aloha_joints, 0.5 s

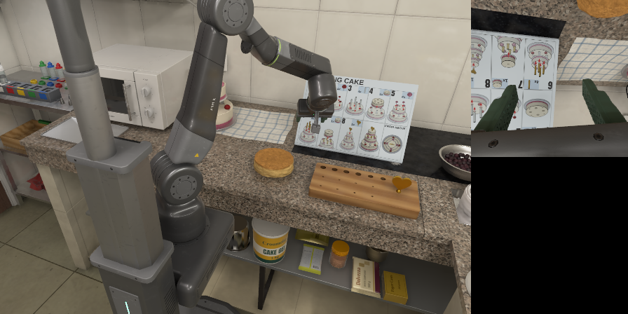R joints 40 28 86 49 49 -84, 523 -277 205, 66 19 -73, -29 96 -1, 74. Torso joints 484. Base. Camera -577 -417 743, 78 30 -54, 35 -94 -1
[0.695, 0.493, 1.504, 0.848, 0.863, -1.473, 0.67, 0.484, 0.000, 0.000, 0.000]

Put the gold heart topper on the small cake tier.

[0.964, 0.625, 1.368, 0.870, 0.936, -1.549, 0.67, 0.484, 0.000, 0.000, 0.000]
